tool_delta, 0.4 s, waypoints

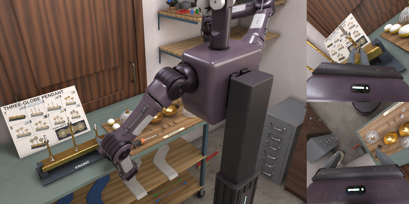R 319 569 1465, 7 100 -4, -99 6 -13, 110. L -324 839 1084, -61 -3 79, 56 69 46, 15. Base. Camera 933, -2 49 87, 100 4 0

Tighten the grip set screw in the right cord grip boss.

R500500500 L500500498497499452500 B500500500
